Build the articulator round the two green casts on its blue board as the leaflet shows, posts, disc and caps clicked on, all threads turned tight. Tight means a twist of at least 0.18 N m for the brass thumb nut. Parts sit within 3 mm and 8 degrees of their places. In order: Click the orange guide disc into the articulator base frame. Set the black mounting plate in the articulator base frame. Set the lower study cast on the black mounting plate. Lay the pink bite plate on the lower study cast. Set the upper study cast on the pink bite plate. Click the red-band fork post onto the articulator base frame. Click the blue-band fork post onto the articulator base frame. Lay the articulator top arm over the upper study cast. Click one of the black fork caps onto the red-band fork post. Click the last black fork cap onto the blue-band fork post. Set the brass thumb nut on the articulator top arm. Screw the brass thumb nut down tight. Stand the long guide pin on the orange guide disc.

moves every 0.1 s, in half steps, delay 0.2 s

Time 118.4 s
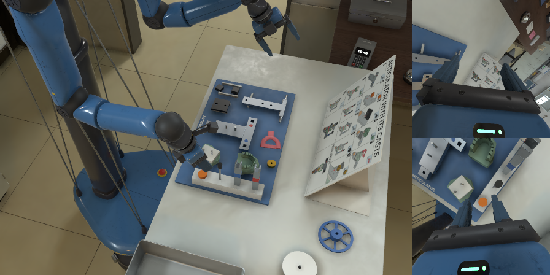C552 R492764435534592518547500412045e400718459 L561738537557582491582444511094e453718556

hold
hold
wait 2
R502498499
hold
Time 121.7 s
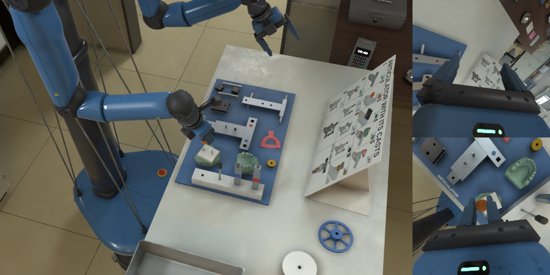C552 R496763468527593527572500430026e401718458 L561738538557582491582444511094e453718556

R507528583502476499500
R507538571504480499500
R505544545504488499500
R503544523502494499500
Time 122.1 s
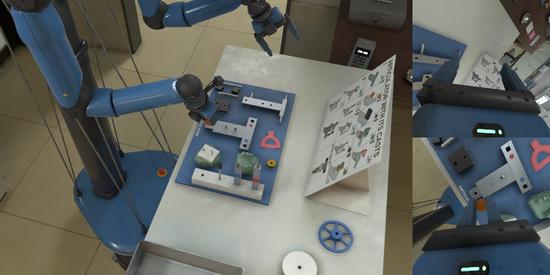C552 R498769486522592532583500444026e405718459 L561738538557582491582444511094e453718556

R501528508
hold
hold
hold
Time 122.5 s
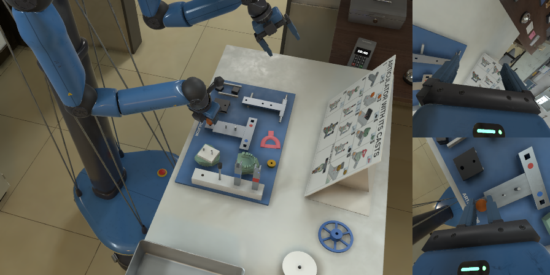C552 R498775489521592534585500447026e407718459 L561738538557582491582444511094e453718556

hold
R500502500
R497504499500498500500
R497506499
R499510498
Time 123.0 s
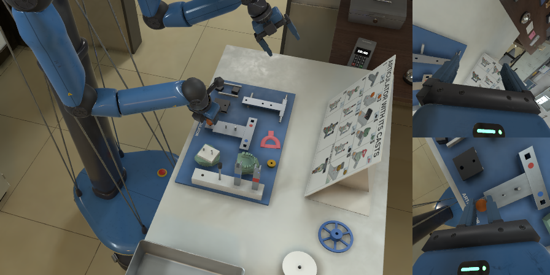C552 R498776489521592534585500447026e406718459 L561738538557582491582444511094e453718556

R500510500
R500510500
R500508500
hold
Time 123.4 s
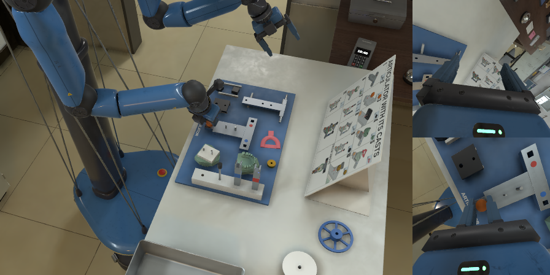C552 R498778489521592534585500447026e407718459 L561738538557582491582444511094e453718556

R500500500
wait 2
R500510500
R500518500
R497524499500500500500
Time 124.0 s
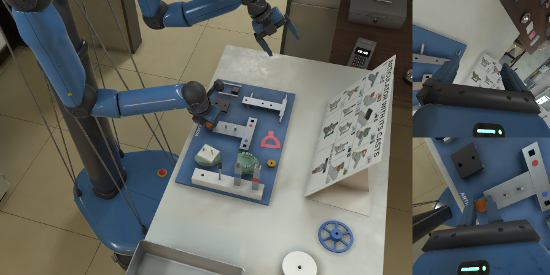C552 R498779489521592534585500447026e407718459 L561738538557582491582444511094e453718556

R497528499
R499528498
hold
hold
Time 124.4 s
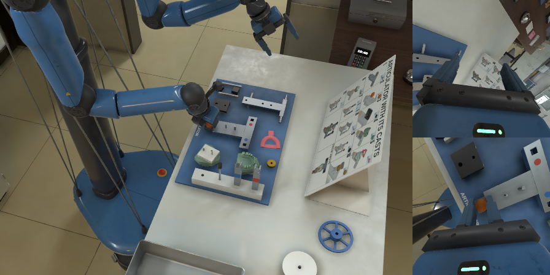C552 R498779489522591535585499447026e406718459 L560738538557582491582444511094e453718556

R500514500
R500504500499500503516
R500502500
hold
R500502500
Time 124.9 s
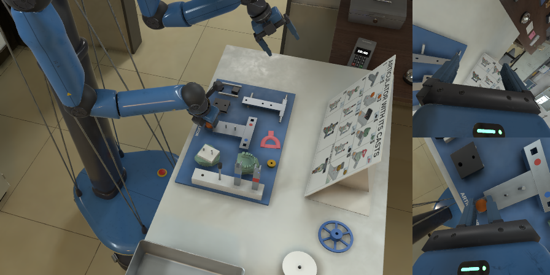C552 R498779489521591535585501448026e407718459 L561738538557582491582444511094e454718556

hold
hold
hold
hold
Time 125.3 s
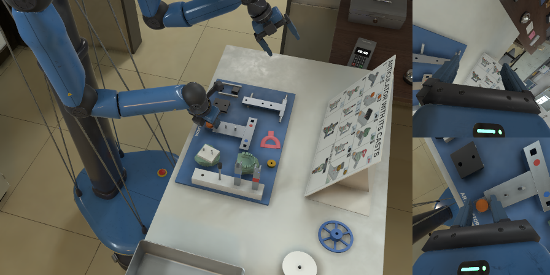C552 R498779489521592534585500447042e407718459 L561738538557582491582444511094e454718556

R503480507498498501503
R508462520494494502515
R519466546489486504500
R527482569483478507510
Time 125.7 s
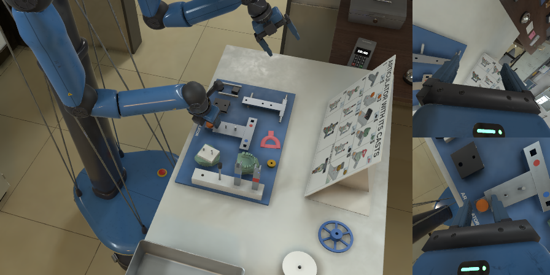C552 R499775491520592533586500449057e408718459 L561738538557582491582444511094e453718556

R530492576481476507500
R528498571484476509505
R521500554488482507500
R513500538493488505500
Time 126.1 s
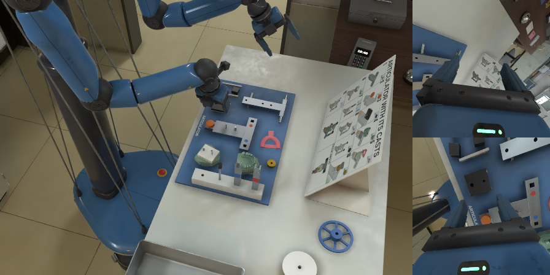C552 R504773505511596524593499463072e424715466 L561738538557582491582444511094e453718556

R505500517496494501500
hold
hold
R500500500
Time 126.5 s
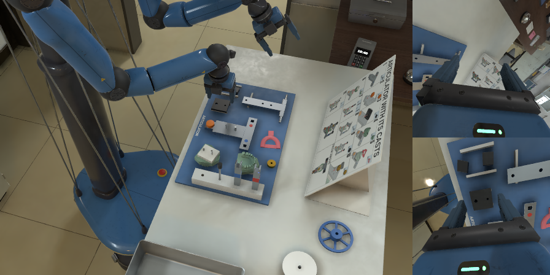C552 R507773511506598519596500470072e429713470 L561738538557582491582444511094e453718556

hold
hold
R500520500501498502500
R500538500
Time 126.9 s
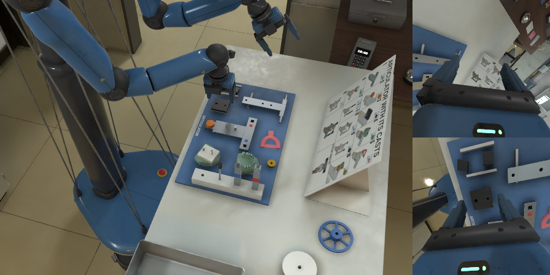C552 R507773511506598519596500470072e429713470 L561738538557582491582444511094e453718556

R500540500
R500532500
R500518500
hold
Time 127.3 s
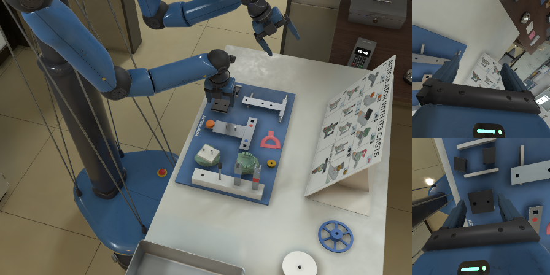C552 R507780512505598520596501471072e430713470 L561738538557582491582444511094e453718556

hold
R498500501500500500476
hold
hold
hold
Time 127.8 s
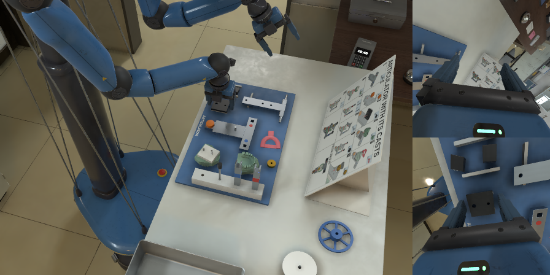C552 R507782512505598520596501471072e430713470 L561738538557582491582444511094e453718556

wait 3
R500498500500500500490
hold
hold
R500500500
hold
hold
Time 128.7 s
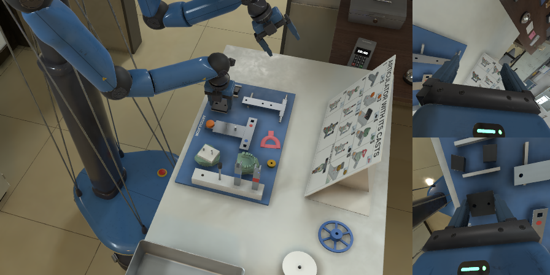C552 R507782512505598520596501471055e430713470 L561738538557582491582444511094e453718556

R499472498499496498500
R500448496499486496500
R503450486493462494500
R504464479488438492500
R507480475486426493500
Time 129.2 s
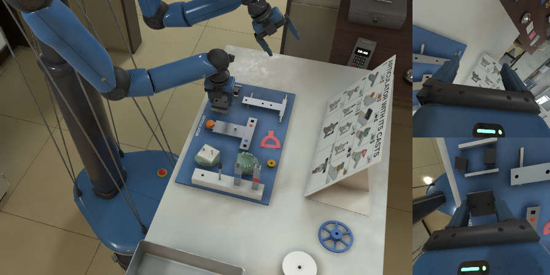C552 R507774510506598518599497486055e430713470 L561738538557582491582444511094e453718556

R507494474486424493500
R507500474489424494500
R507500474487422494500
R507500474488422496500
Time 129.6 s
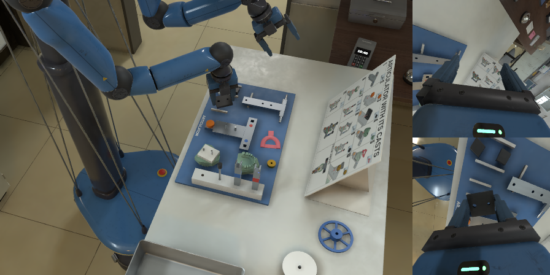C552 R508771505503599512593493536055e432712470 L561738538557582491582444511094e453718556

R504500473488422498500
R505498474489422500500
R507498474489422500500
R507500474490422502500
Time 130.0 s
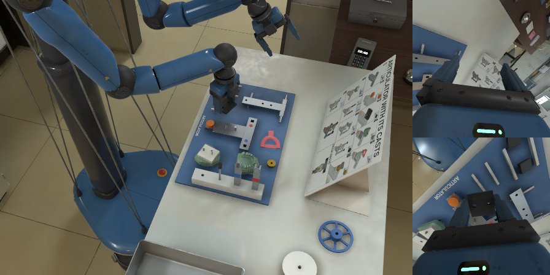C552 R510771498500600503550497587055e434711470 L561738538557582491582444511094e453718556

R507500474491422504500
R507500474491422506500
R505500474491422506500
R505498474492422507500
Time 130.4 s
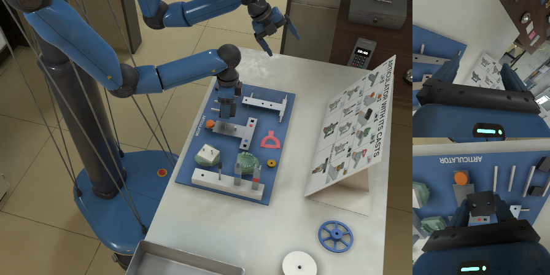C552 R512771492498600495492504600055e437710470 L561738538557582491582444511094e453718556

R507498474491422510500
R507498474492422512500
R505500474493422514500
R506502476494424513500
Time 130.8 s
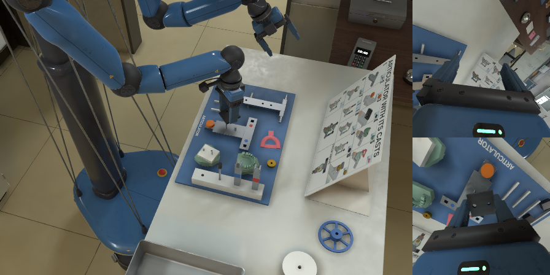C552 R513771487496599488436507577055e439709470 L561738538557582491582444511094e453718556

R506504478494432513500
R503510481496448510500
R502516488499466507500
R500512496500484504500
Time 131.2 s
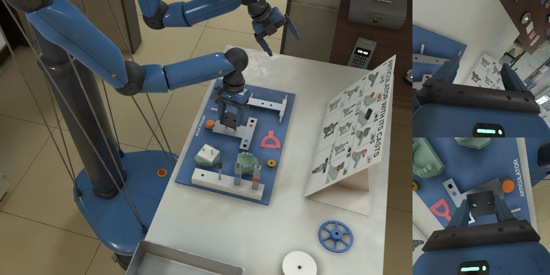C552 R514772482494598481408502540055e441708470 L561738538557582491582444511094e453718556

hold
R500500500
hold
hold
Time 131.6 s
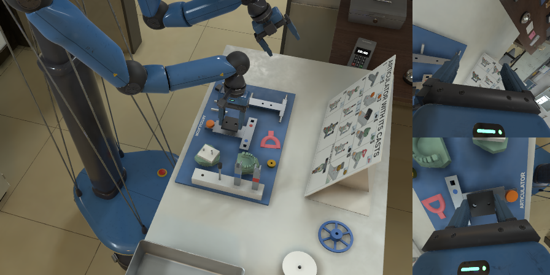C552 R514774481493598480404499529055e442708470 L561738538557582491582444511094e453718556

hold
R497502499500498500500
R497504499
R497508499
R497510499
R500510500
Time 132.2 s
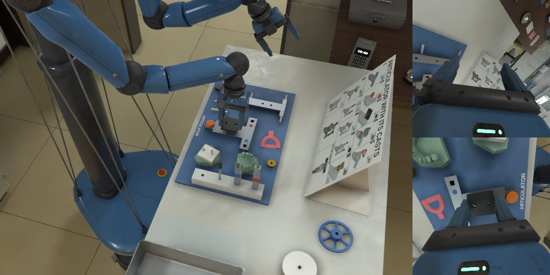C552 R514775481494598480404499528055e441708470 L561738538557582491582444511094e453718556

R500512500
R500512500
R500510500
R500508500
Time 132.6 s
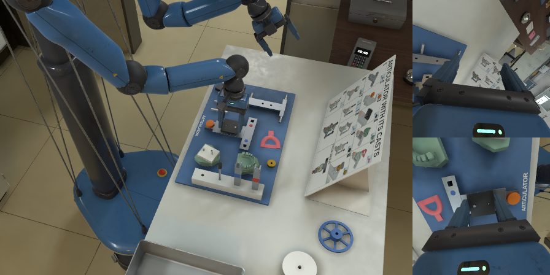C552 R514778481493598480404499529055e442708470 L561738538557582491582444511094e453718556

R500506500
hold
hold
R500498500502500499515
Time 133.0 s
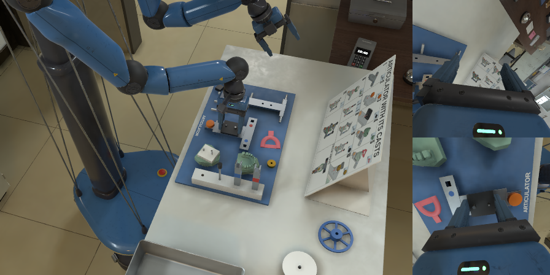C552 R514780481494598480404499529055e442708470 L561738538557582491582444511094e453718556

hold
hold
hold
hold
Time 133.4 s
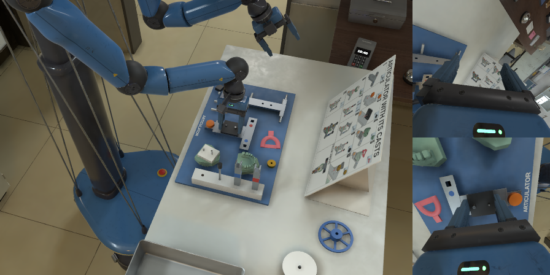C552 R514780481494598481404500529055e442708470 L561738538557582491582444511094e453718556

hold
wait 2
R499474498
R503450490497500499504
R512454461492496501500
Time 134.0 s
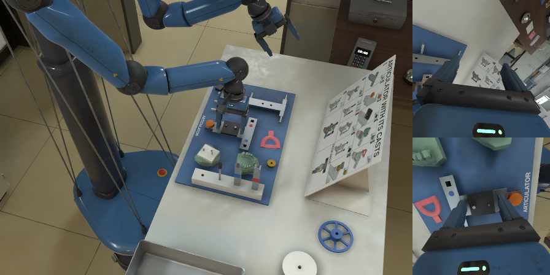C552 R514779481494598481404499529070e441708470 L561738538557582491582444511094e453718556

R523472428488494503510
R533486409486492503500
R535494400484492504508
R534496401484492504500
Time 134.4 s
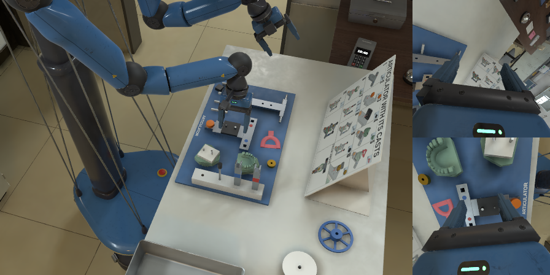C552 R517770470494597475403500525080e444707467 L561738538557582491582444511094e453718556

R531498410486492501503
R524498430487494501500
R516498453492496501500
R508498477
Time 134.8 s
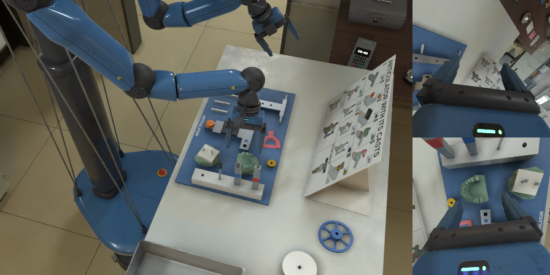C552 R525770449493593464402500520088e450704462 L561738538557582491582444511094e453718556

hold
hold
hold
hold
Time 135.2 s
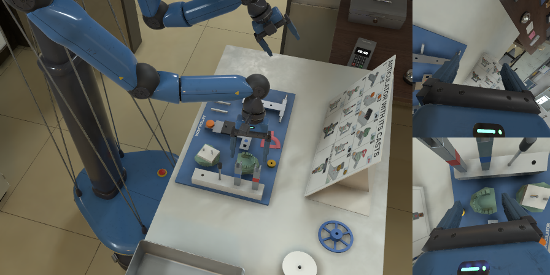C552 R526770444493592462402500518088e452703462 L561738538557582491582444511094e453718556

R500516500
R499532498
R499536498
R500534500
R500528500
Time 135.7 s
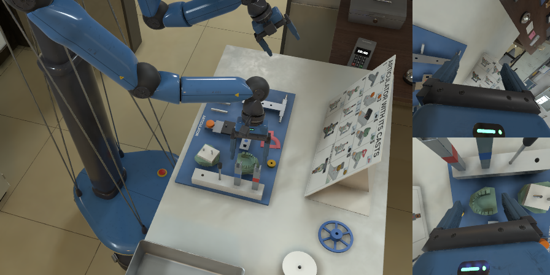C552 R526774444493592462402500518088e453702462 L561738538557582491582444511094e453718556

R500520500
R498510501
R498504501
hold
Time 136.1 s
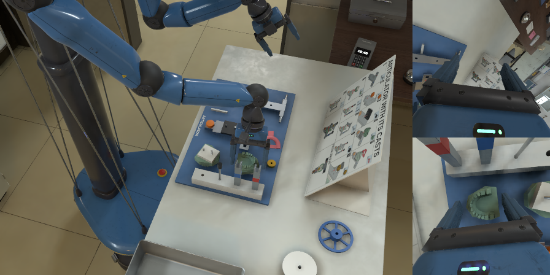C552 R526780444493592462402500518088e455701462 L561738538557582491582444511094e453718556

R500500500498500501475
R500498500
R500498500500500500500
hold
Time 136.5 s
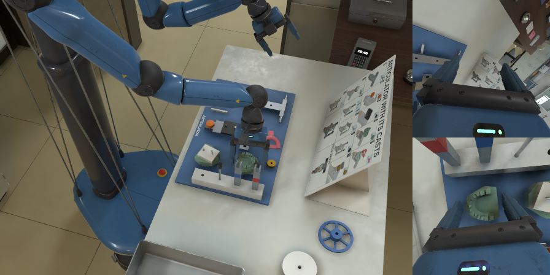C552 R526780444493592461402500518088e455700462 L561738538557582491582444511094e453718556

hold
hold
hold
hold
